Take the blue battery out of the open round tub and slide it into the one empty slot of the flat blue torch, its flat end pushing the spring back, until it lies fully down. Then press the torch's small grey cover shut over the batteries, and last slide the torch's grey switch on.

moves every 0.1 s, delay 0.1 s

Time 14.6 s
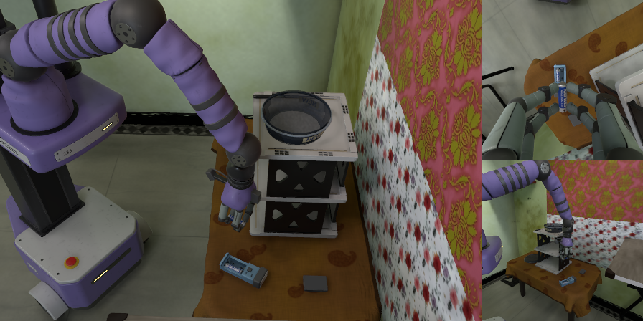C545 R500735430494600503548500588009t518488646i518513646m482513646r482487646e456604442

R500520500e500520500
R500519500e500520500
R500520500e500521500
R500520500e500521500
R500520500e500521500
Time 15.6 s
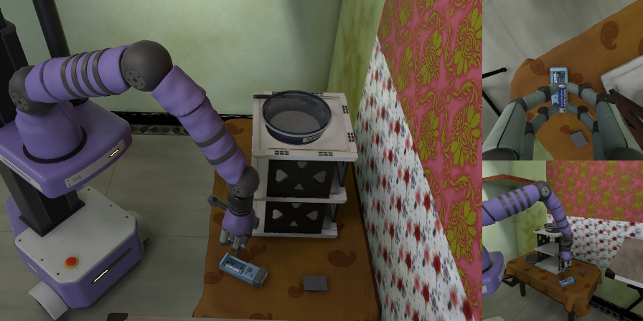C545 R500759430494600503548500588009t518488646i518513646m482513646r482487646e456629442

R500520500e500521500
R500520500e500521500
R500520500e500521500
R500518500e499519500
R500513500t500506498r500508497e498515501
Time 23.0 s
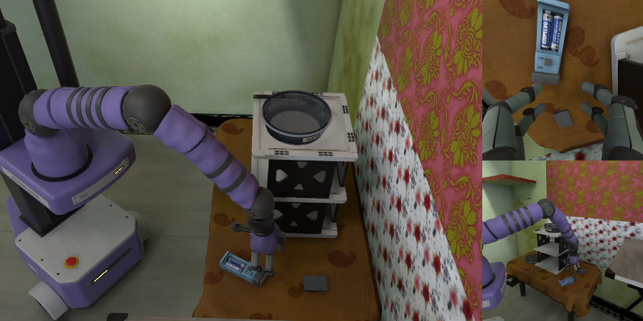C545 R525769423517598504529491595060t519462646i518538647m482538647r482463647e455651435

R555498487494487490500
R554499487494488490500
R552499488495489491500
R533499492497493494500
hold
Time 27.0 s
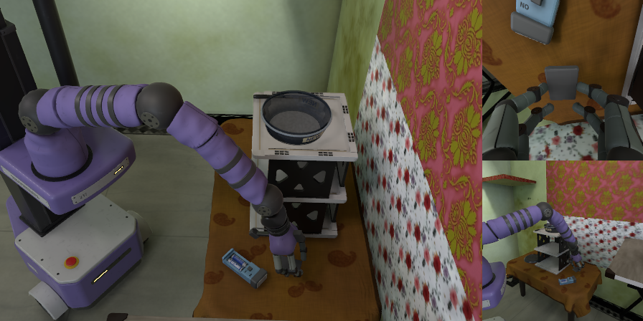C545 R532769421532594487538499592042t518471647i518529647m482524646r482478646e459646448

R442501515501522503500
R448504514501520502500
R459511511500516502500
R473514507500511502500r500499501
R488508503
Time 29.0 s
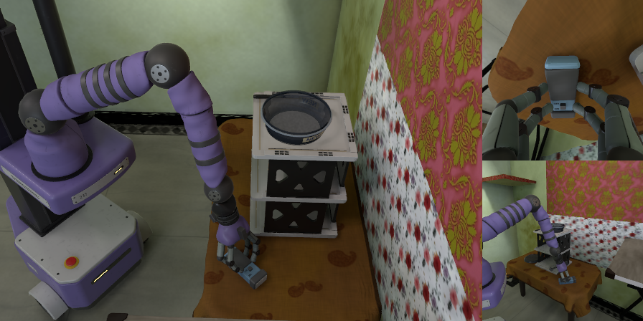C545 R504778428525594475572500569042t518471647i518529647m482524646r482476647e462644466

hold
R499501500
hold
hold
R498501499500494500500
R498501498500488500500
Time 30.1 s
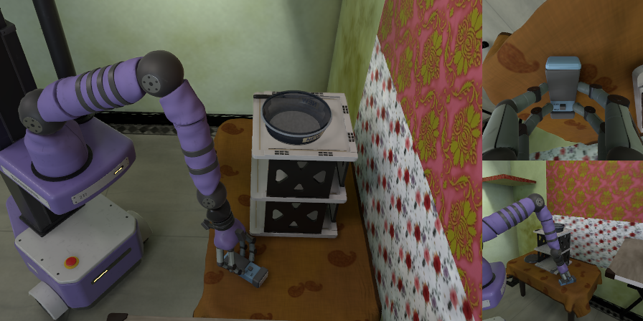C545 R503779427531593483550500587042t518472647i518530647m482524646r482476647e458642452

R498500497500486500500
R499500498500492500500
hold
hold
hold
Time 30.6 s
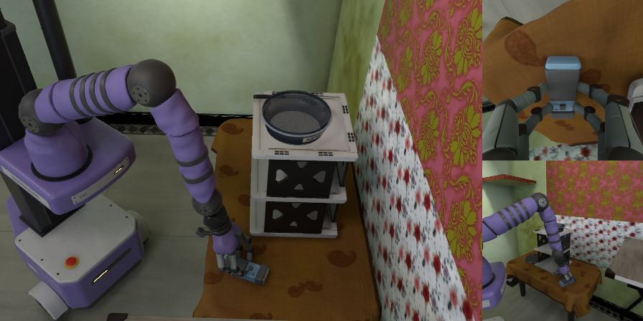C545 R503779426533593488535500594042t518472647i518530647m482524646r482476647e456642447

Rt500502500i500497500
R500499501t500499500i500499500
Ri500501500m500501500r500499500
Rt500498500i500502500m500502500r500498500
Rt500498500i500503500m500503500r500497500
Rt500497500i500503500m500504500r500496500
Rt500492500i500508500m500511500r500488500
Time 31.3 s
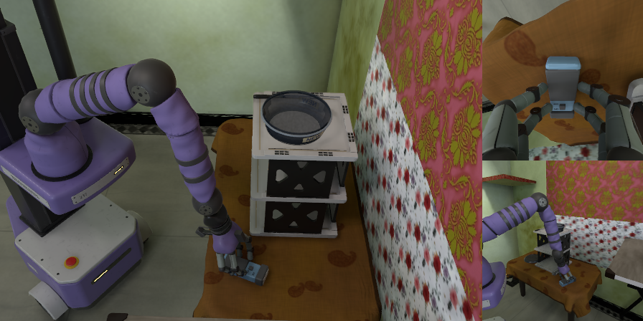C545 R503779426533593488536500593047t518469647i518532647m482526646r482474647e456642447

R500498500t500491500i500509500m500513501r500486500
R500489500i500506500r500489500
R499482500500497501500t500505500i500496500m500496501r500505500
R499487501499484504500t500512500i500488500m500488500r500512500
R498497501497471508500t500512500i500488500r500512500
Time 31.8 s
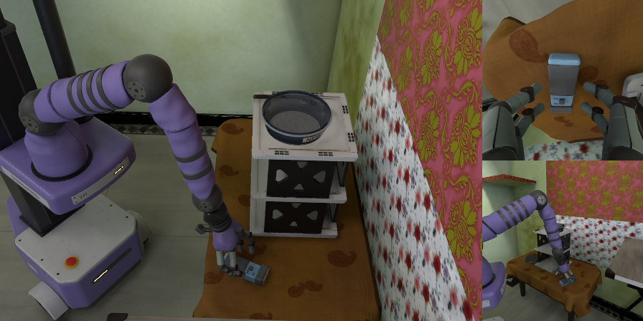C545 R502774426533594488534500594062t518462647i518539647m482537647r482463647e454638447

R498501501496464509500t500506499i500494499m500494499r500506499
R498502501497463509500i500498499r500501499
R498502501497464509500t500506498i500492498m500492498r500508498e487513467
R499502502497463509500t500502500i500498500m500499500r500501500
R499502503496463510500t500504499i500494499m500494499r500506499
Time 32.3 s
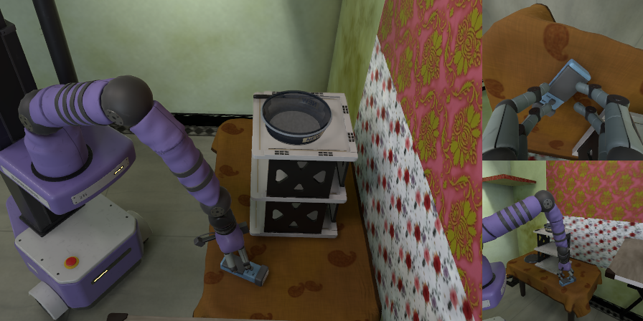C545 R501775427521598500470507595037t518474646i518527646m482525646r482475646e446641429

R498502501496464510500t500499501i500500501m500502501r500498501
R498502503497463509500
R498502503497466509500m500503501
R499502502498479505500
hold
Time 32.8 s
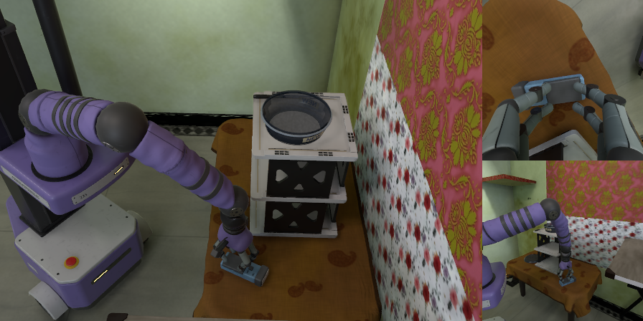C545 R500776429501600501415501553034t518475647i518525647m482524647r482476646e445650421

R500499500500499500500
hold
hold
R500505500499501500500
R500509500499502500500
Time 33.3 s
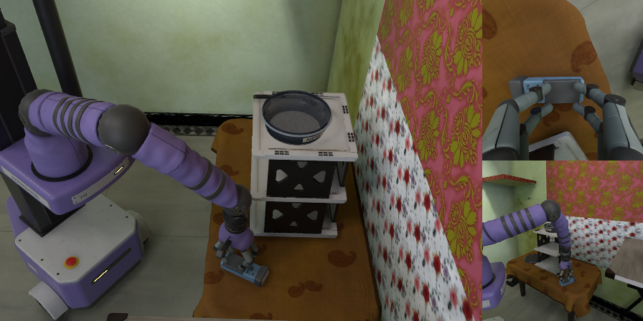C545 R499776429500600500412500547034t518475647i518525647m482524647r482476646e445651421

R501509500
R499510500
R498513500m500501500
R498515500
Ri500500501r500499501
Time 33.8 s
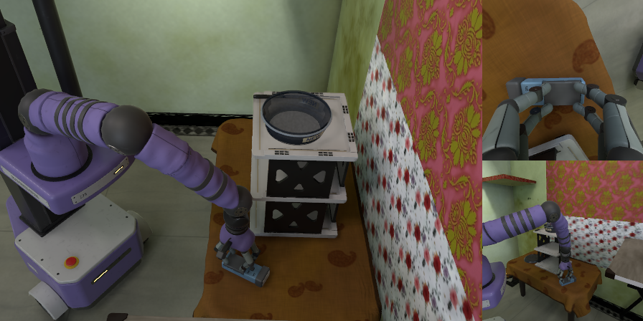C545 R500778429501600499412501548034t518475646i518525646m482525646r482475646e446652421

Ri500500501
Rt500502500i500497500m500498500r500502500
Rt500505499i500492499m500492499r500508499
R497513500t500509498i500487497m500487497r500513497
R498503500i500486497m500486497r500514497
R500493499t500507498
R507488493502501502500t500499500i500502500m500502500r500497500
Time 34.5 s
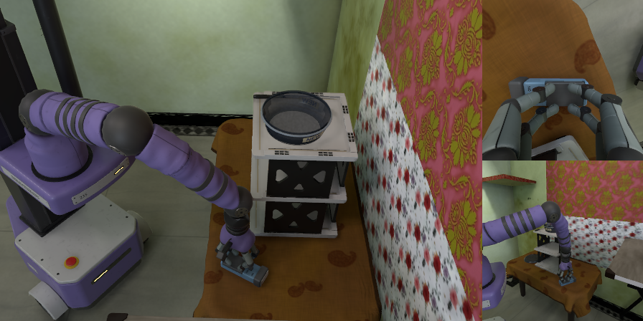C545 R500778429500600499412500548015t518483644i518514643m482514643r482487643e446652421

R514490486503502504500t500486502i500516503m500516503r500483503
R517495482503503505500t500480503i500523504m500524504r500475504
R519497481503503505500t500483502i500520503m500520503r500479503
R519498480503503505500r500488501
R517498482502502504500
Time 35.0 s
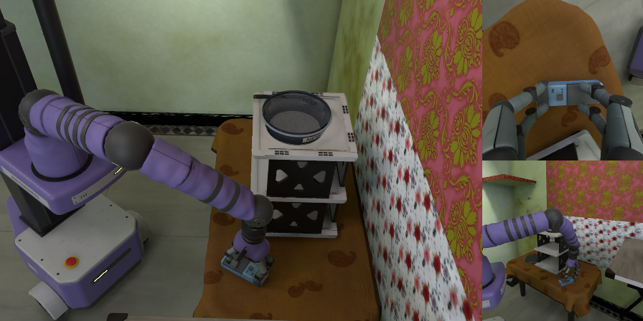C545 R510774419491599506415490552057t518463647i518536647m482536647r482464647e448663418

R510498489501501502500
hold
hold
hold
R499505500500501500500
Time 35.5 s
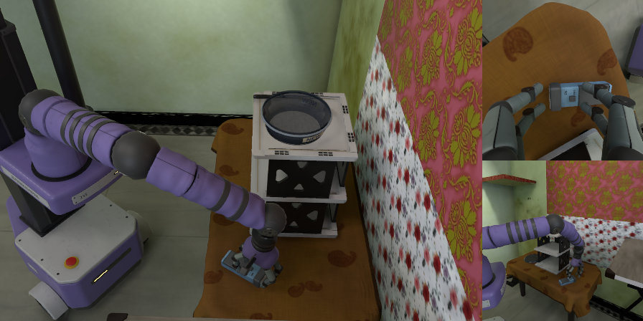C545 R512773416489599507416487553059t518462647i518537647m482537647r482463647e449666418

R498510500500502500500
R498511500500503500500
R498510500500503500500t500503500i500497500m500497500r500503500
Rt500505500i500495500m500495500r500505500
R500502500500501501500t500505500i500495500m500495500r500505500
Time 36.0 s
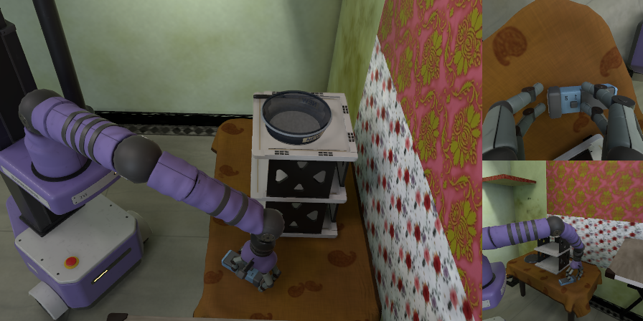C545 R511778416489599507418487556055t518465647i518535647m482535647r482465647e449669418

R501500499t500505500i500495500m500495500r500505500
R501500499501501501500t500506500i500494500m500495500r500506500
Rt500503499i500496499m500496499r500504499
R501500499t500508498i500489497m500488497r500512497
Rt500512497i500482495m500481495r500519495
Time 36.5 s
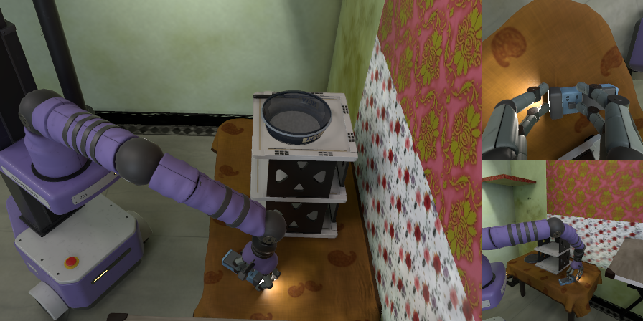C545 R512778416488599508419486557041t518472646i518529646m482529646r482471647e450670418

Rt500512497i500482495m500481495r500519495
Rt500495501i500507502m500501501r500500501
Ri500513504m500503502r500499501
hold
Rt500492501i500511501m500507501r500495500
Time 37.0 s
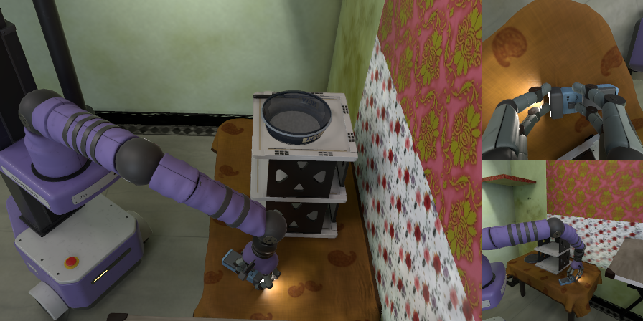C545 R512778416488599508419485557035t518474646i518525646m482528647r482471647e450670418

Rt500488500i500513500m500513499r500488499
Rt500488500i500513500m500517499r500486499
Rt500492500m500509499r500492499
Rm500502500r500497500
R500497500t500497500i500503500m500499500r500498500
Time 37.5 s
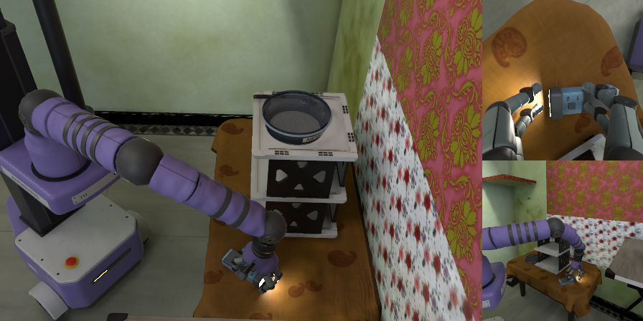C545 R512779416488599508419486557064t518460646i518540647m482543647r482459646e450671418

R500483500t500492500i500508500m500505500r500493500
R500469500t500487500i500513500m500511500r500488500
R500462500t500485500i500515500m500515500r500485500
R500462500i500511500
R500462500t500495500
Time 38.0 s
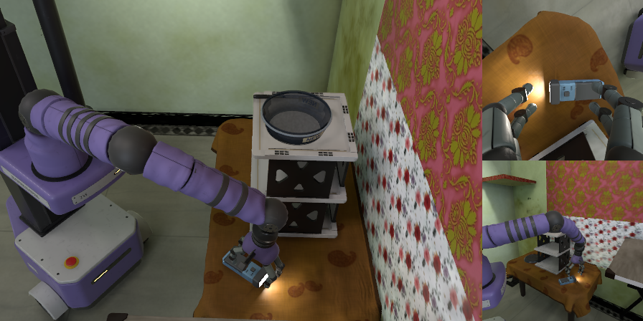C545 R512763416488599508419486557097t518443646i518556647m482556647r482444647e447660418

R500465500
R500479500
hold
R500500500
hold
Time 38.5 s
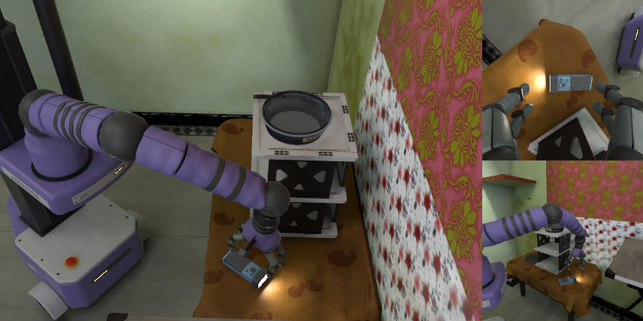C545 R512753416488599508419486557100t518442646i518558647m482558647r482442646e445654419

hold
hold
hold
hold
hold
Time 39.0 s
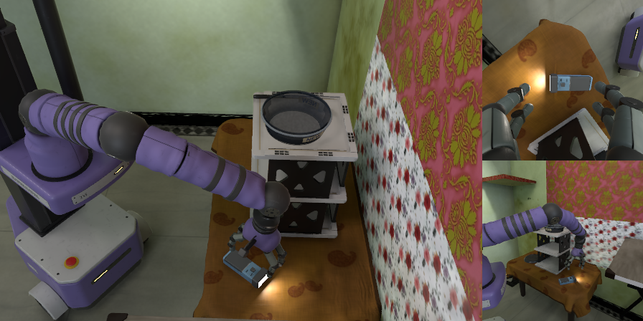C545 R512753416488599508419486557100t518442646i518558647m482558647r482442646e445654419

hold
hold
hold
hold
hold
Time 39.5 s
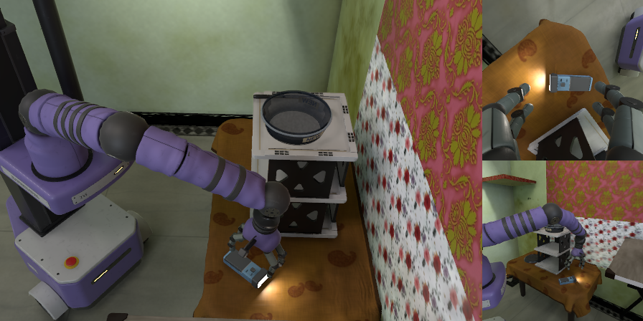C545 R512753416488599508419486557100t518442646i518558647m482558647r482442646e445654419

hold
hold
hold
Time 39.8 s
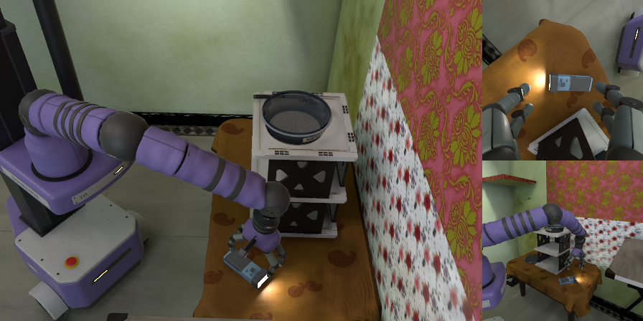C545 R512753416488599508419486557100t518442646i518558647m482558647r482442646e445654419

hold
hold
hold
hold
hold
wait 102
done
